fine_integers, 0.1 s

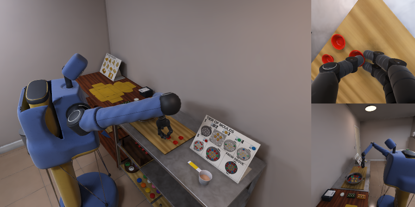R 683 -239 57, 20 -13 -97, -80 55 -24, 0, tips 0 -10 176, 15 9 178, -15 9 178. Base. Camera 60 -1252 1093, 39 76 -52, 90 -44 2
68273,-23880,5732,-14067,26636,-3213,0,0,-982,17624,1517,936,17768,-1517,926,17769,0,0,0

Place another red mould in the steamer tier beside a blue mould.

68084,-22976,10108,-14625,26289,-3152,27,0,-628,17476,1517,673,17710,-1517,526,17669,-2,-9,-5
